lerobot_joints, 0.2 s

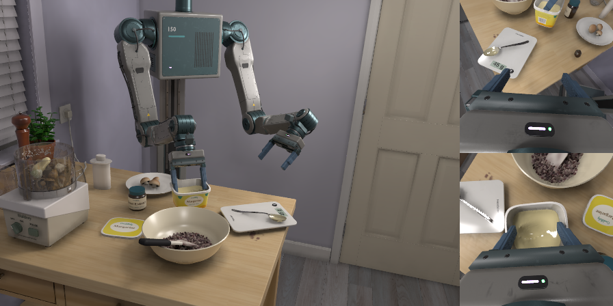R joints 18 -5 97 -9 -85 6, 655 -219 103, 49 -7 -87, -13 -99 0, 85. L joints 24 4 86 53 -96 111, 633 117 142, 13 -75 -64, -99 -17 0, 110. Torso joints 937. Camera 1822 -745 691, -82 47 -34, 48 88 5
{"right_j1.pos": 17.8, "right_j2.pos": -5.0, "right_j3.pos": 96.8, "right_j4.pos": -8.7, "right_j5.pos": -84.9, "right_j6.pos": 6.0, "right_grip.pos": 77, "left_j1.pos": 24.5, "left_j2.pos": 4.1, "left_j3.pos": 85.8, "left_j4.pos": 53.3, "left_j5.pos": -95.8, "left_j6.pos": 111.3, "left_grip.pos": 100, "t1.pos": 937.5}

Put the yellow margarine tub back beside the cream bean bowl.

{"right_j1.pos": 17.6, "right_j2.pos": 3.0, "right_j3.pos": 99.6, "right_j4.pos": -1.5, "right_j5.pos": -87.5, "right_j6.pos": 8.0, "right_grip.pos": 82, "left_j1.pos": 24.4, "left_j2.pos": 4.0, "left_j3.pos": 85.8, "left_j4.pos": 53.2, "left_j5.pos": -95.8, "left_j6.pos": 111.3, "left_grip.pos": 100, "t1.pos": 937.6}
